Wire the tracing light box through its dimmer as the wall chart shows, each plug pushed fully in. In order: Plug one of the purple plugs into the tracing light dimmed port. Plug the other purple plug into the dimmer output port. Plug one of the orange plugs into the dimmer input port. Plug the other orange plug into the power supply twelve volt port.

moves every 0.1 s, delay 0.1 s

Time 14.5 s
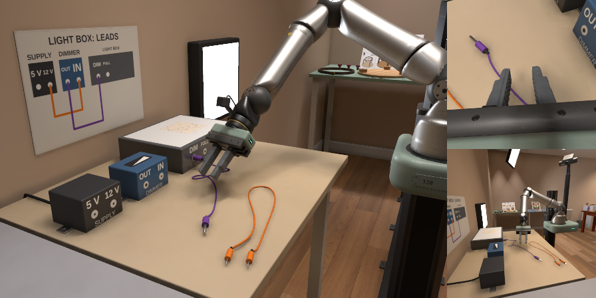C519 R490590459450564441423499564028e576498537

R501504475500472500500e473494460
R502504480500472500500e473498459
R502504483499475500500e475502461
R502504485499481500500e481504469
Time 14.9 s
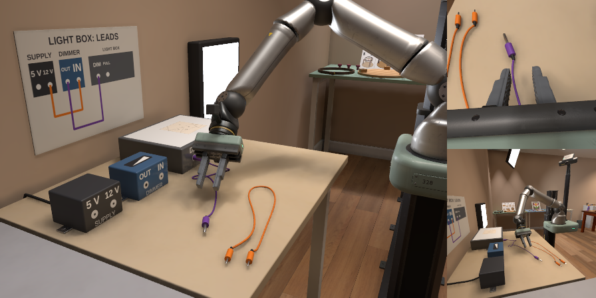C519 R490592448480564425403499525028e564495520

R501503489500488500500e487504479
hold
R500500499500499499500
hold
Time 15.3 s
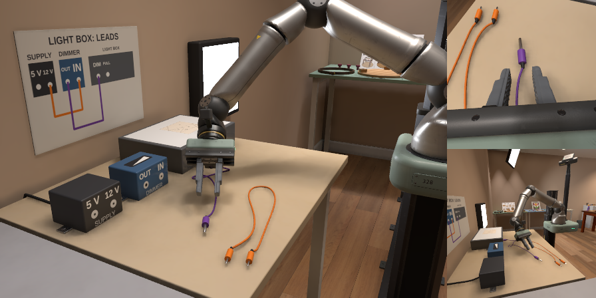C519 R491594443495563423400499506028e558497510

R500500500500500500500
R500501497
R499503489500499500500e496500488
R498506482500498500500e492502482
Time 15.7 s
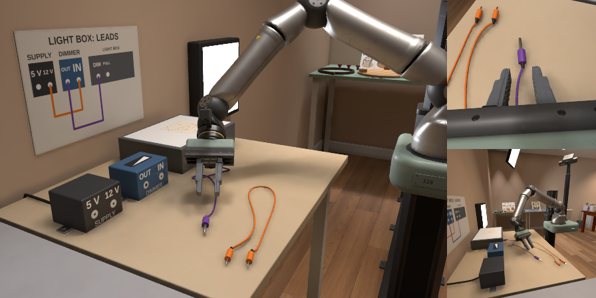C519 R491594443496563423400500505028e558497510

R498511478500498500500e490508485
R498515479500499500500e490512489
R499516482500499500500
R500514487
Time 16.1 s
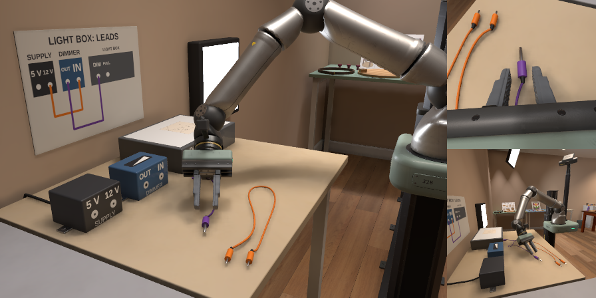C519 R490598434498563422400500503028e554500503

R500511493
R500506497
R500502499
hold
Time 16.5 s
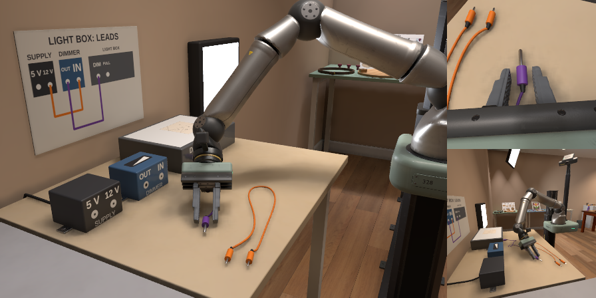C519 R490603430498563422400500502028e551504501

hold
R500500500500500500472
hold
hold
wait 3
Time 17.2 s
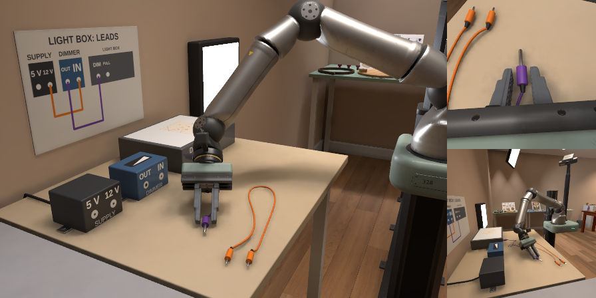C519 R490603430498563422400500502014e551504501

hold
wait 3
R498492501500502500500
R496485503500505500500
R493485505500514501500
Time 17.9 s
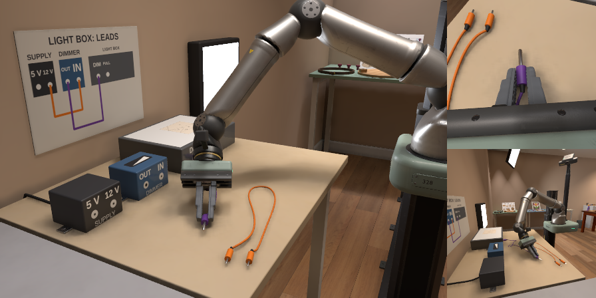C519 R489601430496563422400500505013e552503501

R491489506500524500500
R489491508500528500500
R488493509500529501500
R487495511500529500500
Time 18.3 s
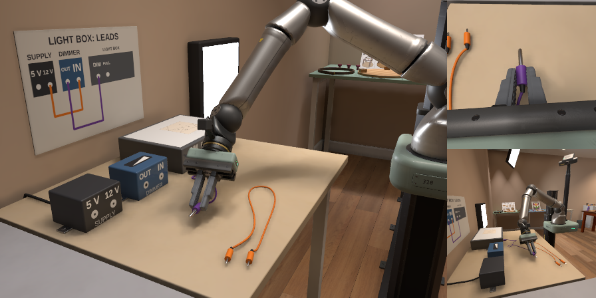C519 R485596433469563429408499540013e557496507

R488497513500528499500e511544562
R487497514500527500500e510567566
R484494518500528501500e506566545
R484495517500529501500e501551522
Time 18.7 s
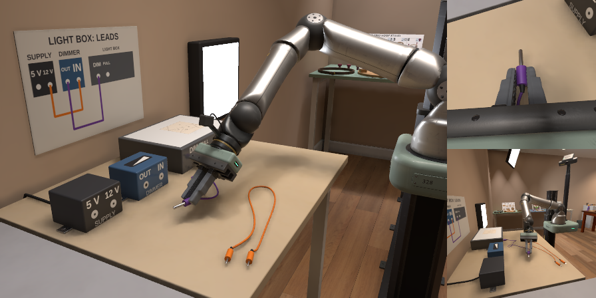C519 R479594439443563448433500574013e562512530

R484498517500529501500e496538507
R485501517500529501500e490526494
R487502515501529500500e486518486
R489502514501529500500
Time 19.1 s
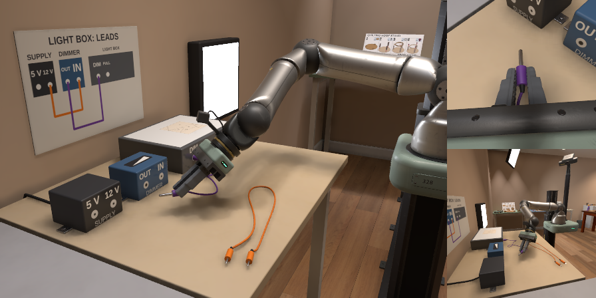C519 R473594447426563478472500596013e561530535

R490503513501529500500
R491503512501529500500e481506471
R492504511501528500500e482509471
R493504511501528500500e482509468
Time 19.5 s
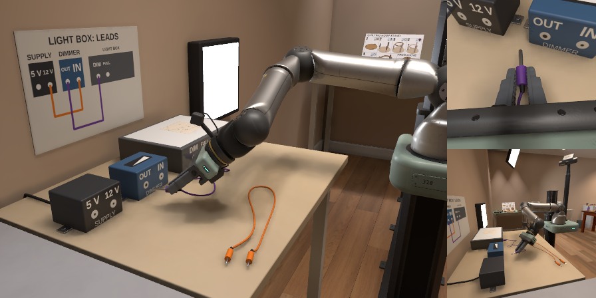C519 R469595453424564512515500599013e554534526

R493505511501527500500e484509469
R492506509501519500500e489507477
R492506506501509501500
R495503503
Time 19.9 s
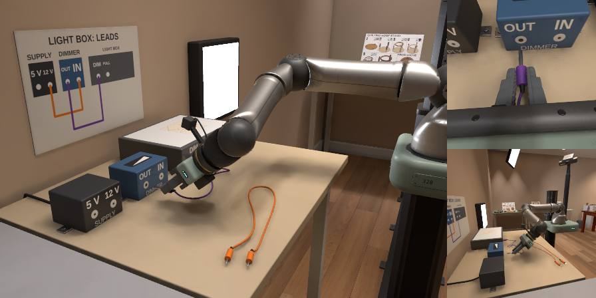C519 R465597458432563537547499588013e548538514

R498501500500500500500
hold
hold
R497499501499500500500
R494499503
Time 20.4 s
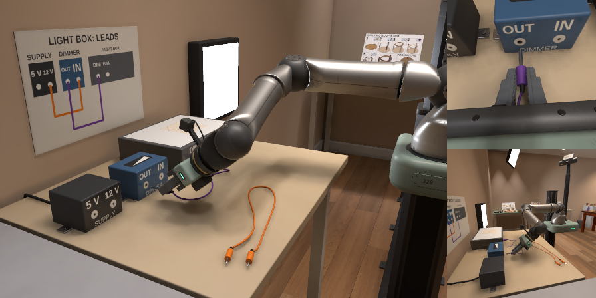C519 R464597458432563537548499588013e547538513

R492500504
R491500505
R491500505
R491500505e500502500
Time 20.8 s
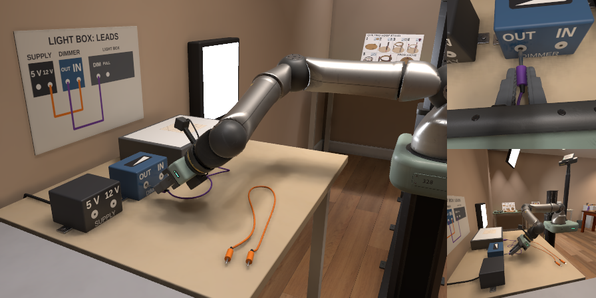C519 R461597460432564537548500588013e547538513

R490501506e501504502
R491500505e500502500
R489500506e500500500
R491500506e500500500
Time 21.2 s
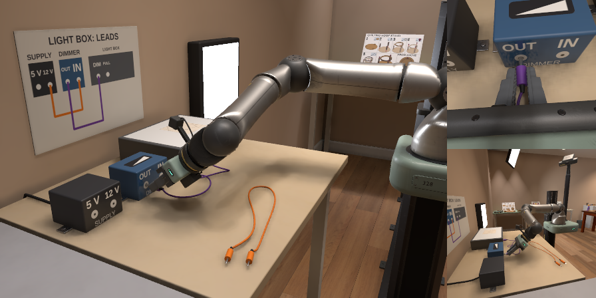C519 R458597462432564537548500588013e547539513

R490500506e500501500
R489501506e500502500
R492500505e500501500
R493500505e501501502
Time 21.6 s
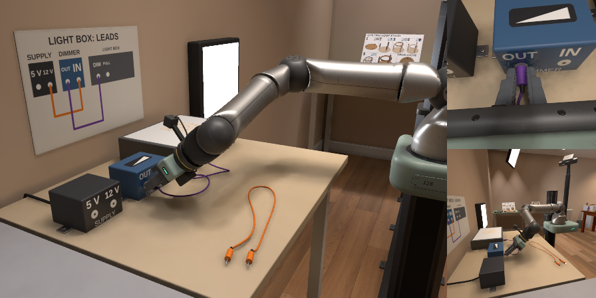C519 R455597463433564537548500588013e547539513

R493500505
R492500506
hold
R493500505
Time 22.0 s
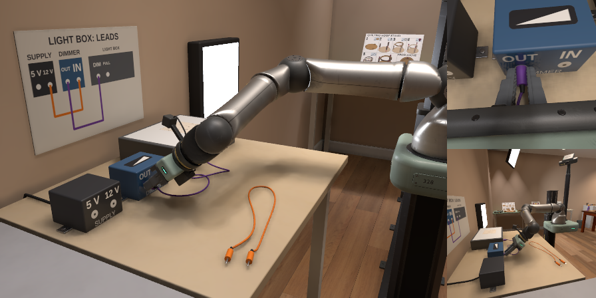C519 R455597464433565537548500588013e547539513

R495500503
R497500502
R499500500
R500500499
hold
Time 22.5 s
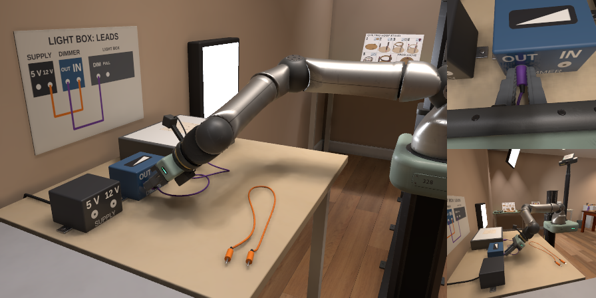C519 R455597464432564537548500588013e547538513

hold
hold
R500500499500500500515
hold
hold
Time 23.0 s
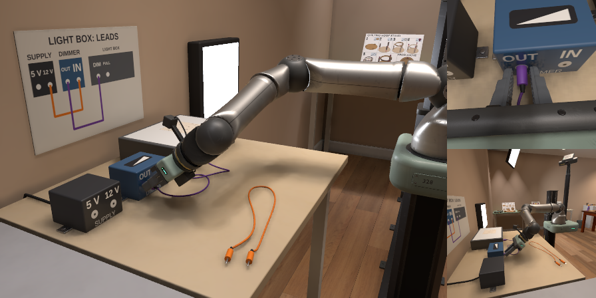C519 R455597463432564537548500588029e547538512

hold
R501500500
R506496497
R511491494500498500500e502497505
R514488488500489501500e507492515
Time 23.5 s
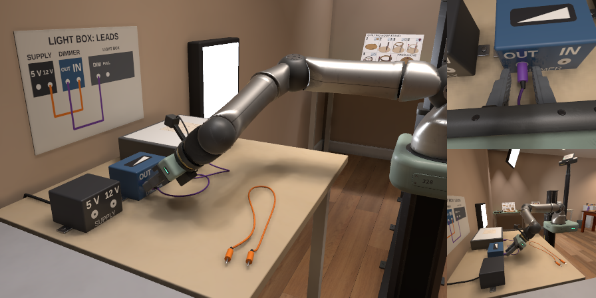C519 R457596462432564537547500588028e547538512

R517488483500479501500e513488526
R521489479500474501500e515488528
R523490476500472501500e516489527
R525493473500472500500e516493526
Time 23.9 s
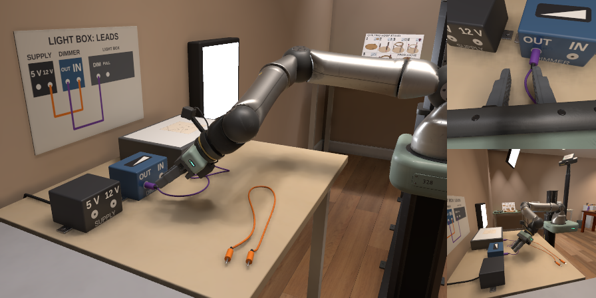C519 R465590454423562513517500599028e552533522

R527495471500472500500e515495523
R527497470500471501500e514493519
R528499469499471501500e513495517
R528501469499471501500e511493513
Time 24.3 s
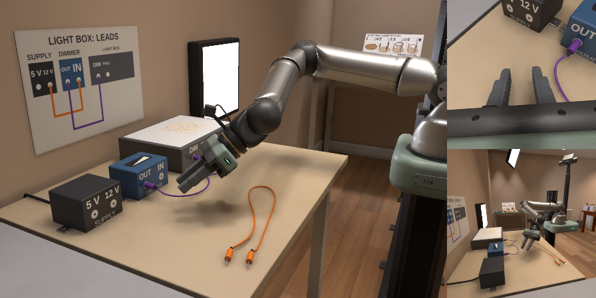C519 R477588441424561480474500597028e558530532

R528503469499471501500e508490508
R529504469499471500500e505488503
R528505471499471500500e502483497
R526506473499471501500
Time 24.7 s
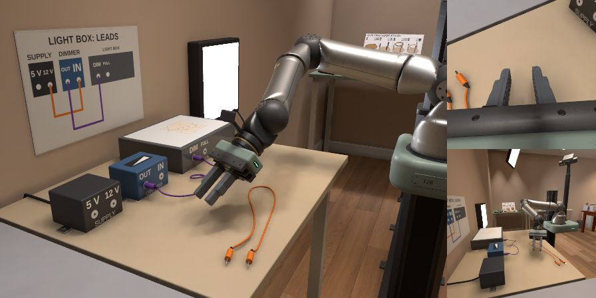C519 R490590427439560448435500576028e562526535

R524507475499471501500
R521507479499472500500
R517504483499473500500
R514502488499478500500
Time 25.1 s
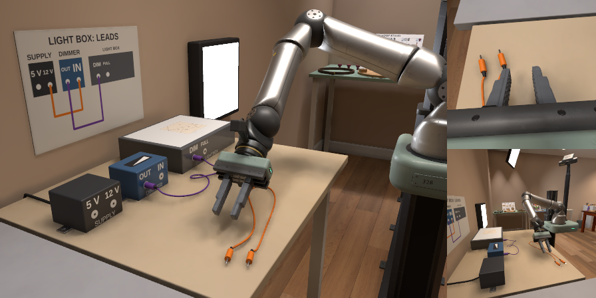C519 R500593417466559427409500542028e560510526

R511502491500486500500
R506502495500493500500
hold
hold
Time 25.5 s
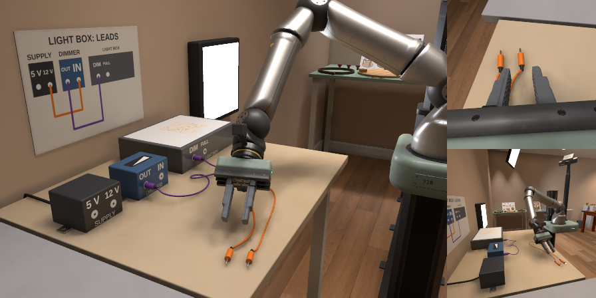C519 R504593414480558421403500524028e558499513

hold
R497502492
R495505484500499500500
R495510479
R496514478500499500500
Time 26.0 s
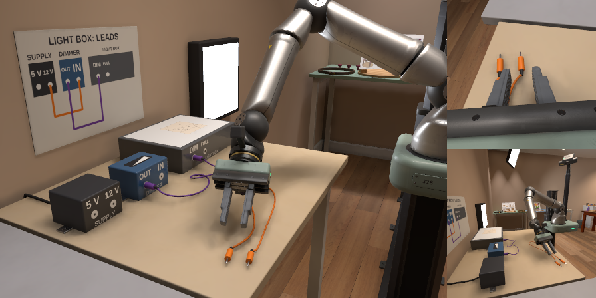C519 R503594410481558421403500524028e556500510

R496516482500499500500
R497516487
R498511492
R499507495
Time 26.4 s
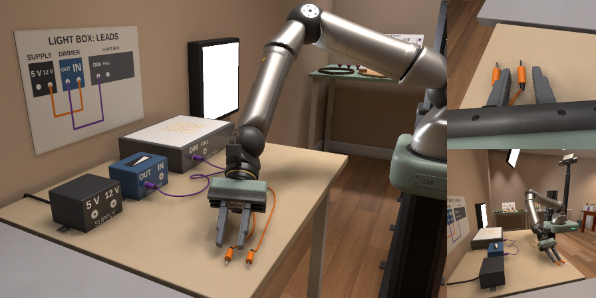C519 R501601402482558421403500522028e551507505

hold
R499501500
hold
R500500500500500500472
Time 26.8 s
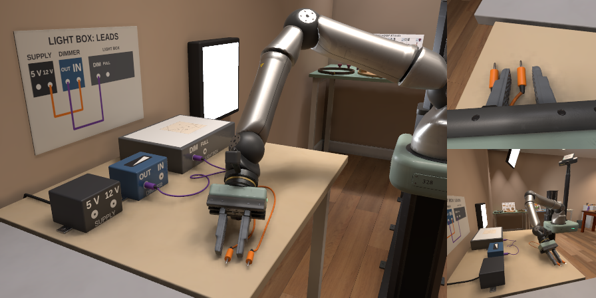C519 R501603401482558421403500522028e550510504

hold
hold
hold
hold
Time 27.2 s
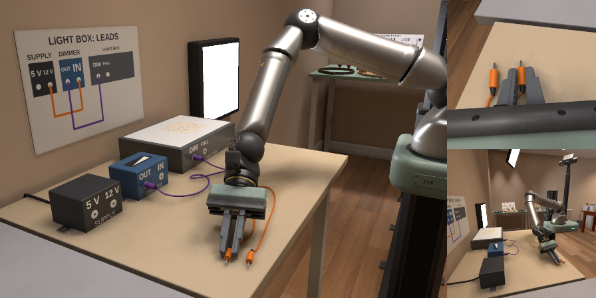C519 R501603401482558421403500522010e550510504

hold
R499493502
R498486505500502500500
R495484511500511500500
R492484518500521500500
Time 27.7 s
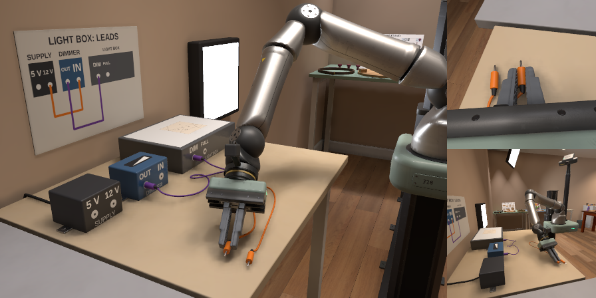C519 R500599403479558422403500526010e551507505

R489485526500525500500e514550564
R486486533500526500500
R484489537500527500500
R484491540500527500500
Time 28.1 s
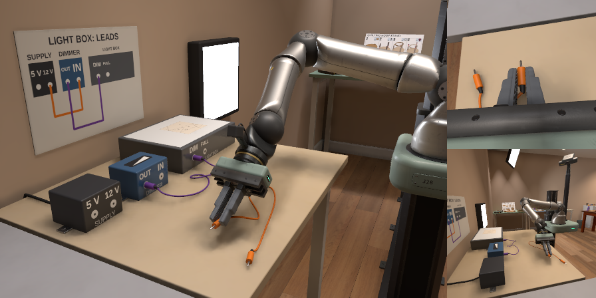C519 R495593415451559435420500560010e557524528

R484494541500527501500e512532520
R484497541500527501500e510527516
R483499541500527500500e506518509
R483501542500527500500e503513504
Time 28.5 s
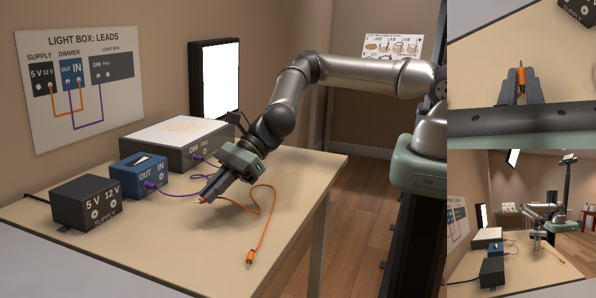C519 R488590434429558460451500587010e563538539

R484503541501527500500e499510500
R483503541501527500500e497509496
R482505540501527500500e494509493
R482507538501527500500e491508489
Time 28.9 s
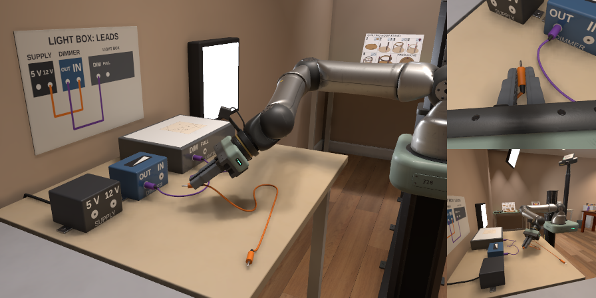C519 R481591453419558492491501600010e564543540

R483507534500527500500e488506485
R484508530500526500500e486505482
R485509525501525499500e483502477
R486508521501524499500e482491475
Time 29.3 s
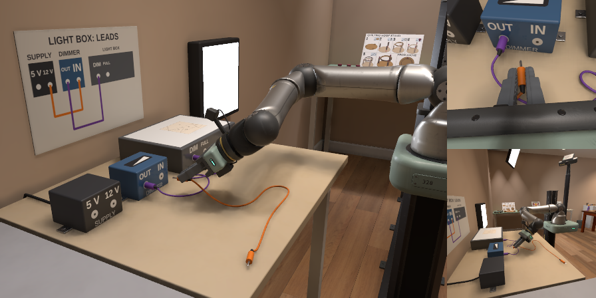C519 R473594468423559525531501595010e560547535

R488507514501515500500e487491481
R490504507501505500500
R495503503500501500500
hold
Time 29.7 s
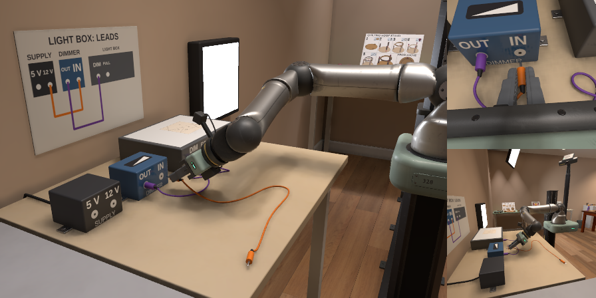C519 R468596474429559539548500587010e555544527

hold
R500500500
hold
R497500501
R494500502500501499500
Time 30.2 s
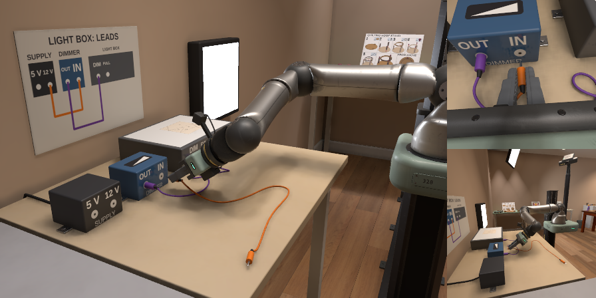C519 R468596474429558539548500588010e555544527

R493500503
R493500504
R493500505
R494500504
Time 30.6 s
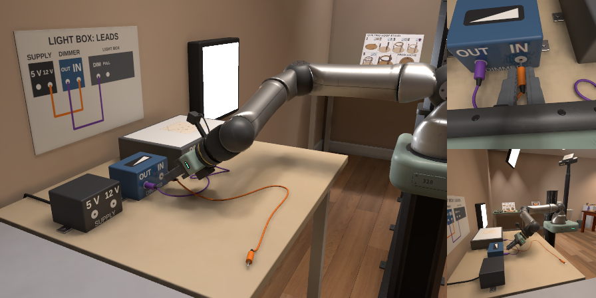C519 R465597475430559540549500587010e554544526

R495500503e500503500
R494500504e500503500
R493500505e500501500
R494500505e500500500
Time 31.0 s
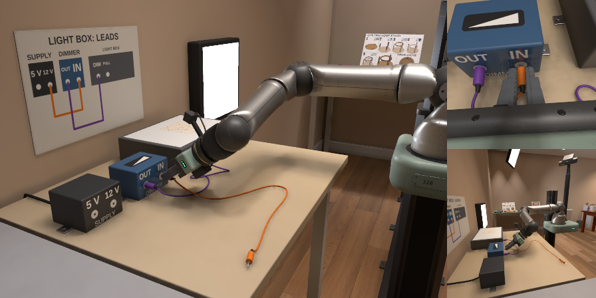C519 R463596476430560540549500587010e554544526

R493500505e500501500
R492500506
R492500506
R494500505
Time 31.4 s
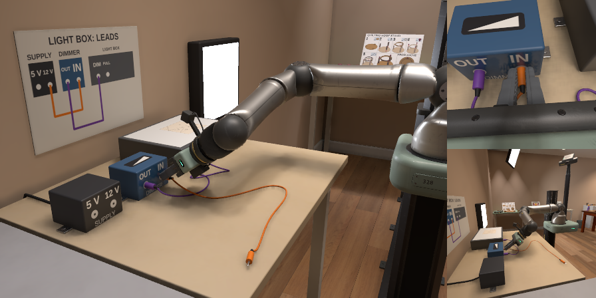C519 R462597477430560539549500587010e554544526

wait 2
R496500503
R498500501
R500500500
R501500500
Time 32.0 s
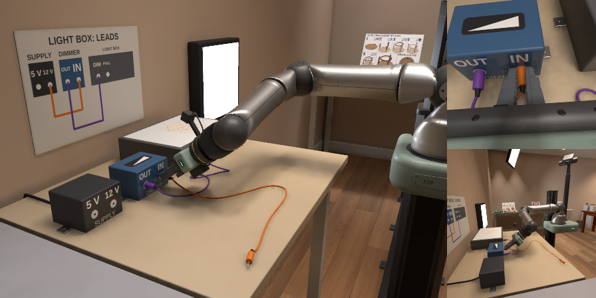C519 R462597477430560539549500587010e554544526

hold
hold
R501500499500500500518
hold
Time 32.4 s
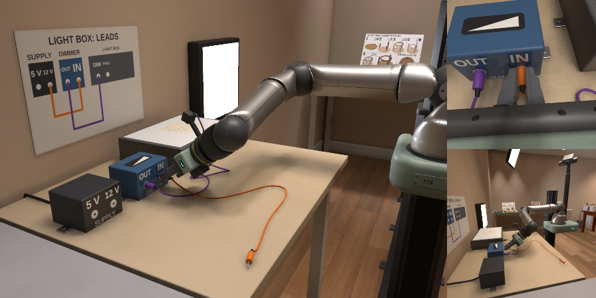C519 R462597477430559540549500587010e554544526

hold
hold
R503497499
R508493495e500498503
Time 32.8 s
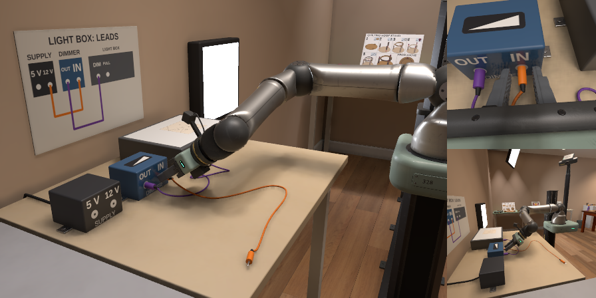C519 R462597476430559539549500587028e554544526

R513489489500494500500e504495507
R517488482500483500500e512492519
R521488476500475500500e517489524
R524489470500472501500e518488524
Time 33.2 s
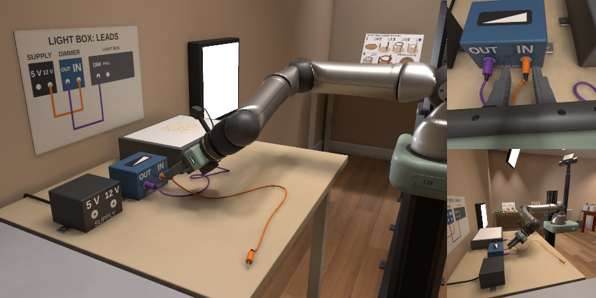C519 R468592472425559531538500593028e557542530

R526492465500471501500e517490521
R528494462500471500500e515492517
R529498461500471500500e513495514
R528498460499471500500e511493511
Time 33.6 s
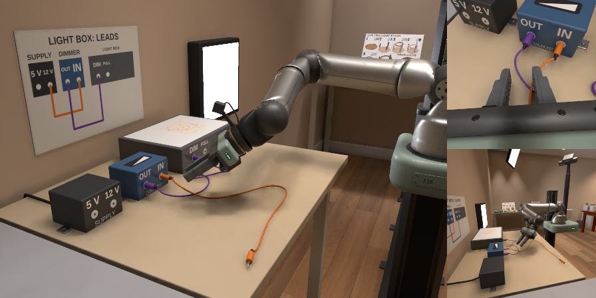C519 R479589457419558497496499600028e564537540

R528500460499470500500e509493508
R529503460500470500500e506491505
R529504461500471500500e502488501
R530505459499470500500e498485496
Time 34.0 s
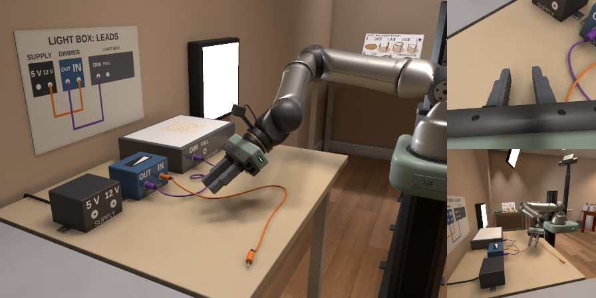C519 R492588439428558462453499588028e568533543

R529506461499470500500e495478491
R527507465500471500500e491467482
R524507469500471500500e488455471
R521506474499470499500
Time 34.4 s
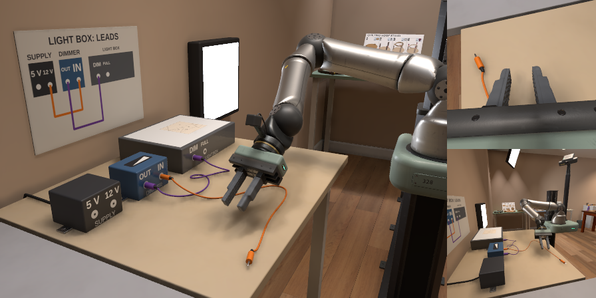C519 R505591422451558434419499559028e565524539

R517504480499474499500
R512502486500482500500
R507502491500490500500
R503501496500496500500
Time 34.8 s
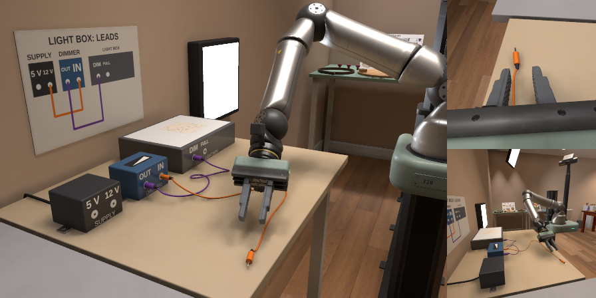C519 R513593413479557421403500526028e560505523

hold
hold
R498502492
R496505483
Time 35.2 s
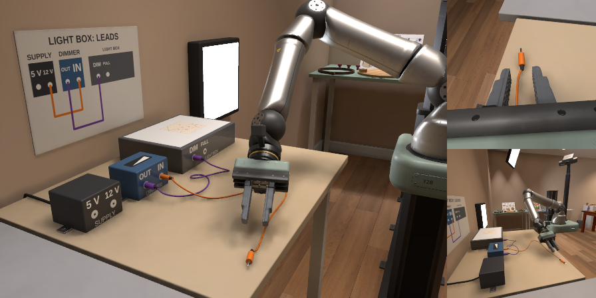C519 R514593412481557420403500522028e560504521

R496510478
R496514478
R496515481
R497515486500499500500
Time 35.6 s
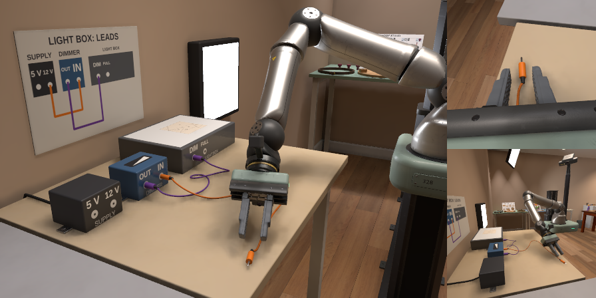C519 R512598403482557420403500522028e554510516

R498511492
R499508496
hold
R500501499
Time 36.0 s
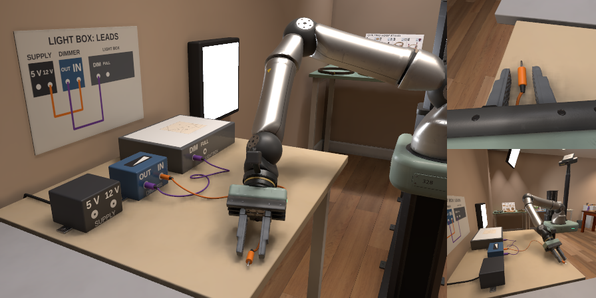C519 R511603399482557420402500521028e551515513

hold
R500500500500501500472
hold
hold
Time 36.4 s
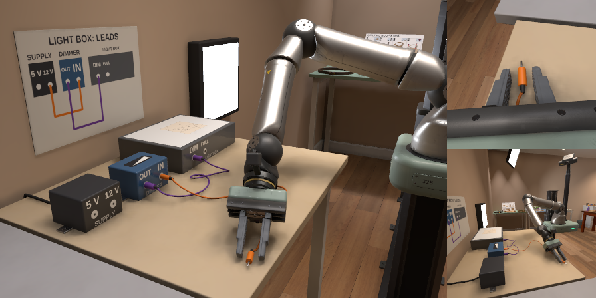C519 R511603399482557420402500522023e551516513

hold
hold
hold
R497492501500501500500
R494484502500504500500
